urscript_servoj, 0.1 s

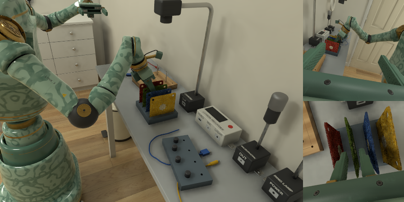R joints 50 36 -30 109 84 -127 -101, 564 -255 111, 42 1 -91, 3 -100 1, 24. L joints 34 61 -7 115 -59 75 -74, 429 206 328, 7 -100 -7, -100 -7 7, 110. Torso joints 271. Base. Camera 258 -960 558, 33 76 -55, 92 -38 4
servoj([0.8757, 0.6205, -0.5264, 1.9084, 1.4689, -2.2134, -1.7587]) # right
rq_move(200) # right
servoj([0.5859, 1.0632, -0.1168, 2.0094, -1.0358, 1.3126, -1.2924]) # left
rq_move(0) # left
set_torso([0.271])
set_base([0.000, 0.000, 0.0000])

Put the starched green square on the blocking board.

servoj([0.8765, 0.6228, -0.5224, 1.9050, 1.4794, -2.2120, -1.7600]) # right
rq_move(255) # right
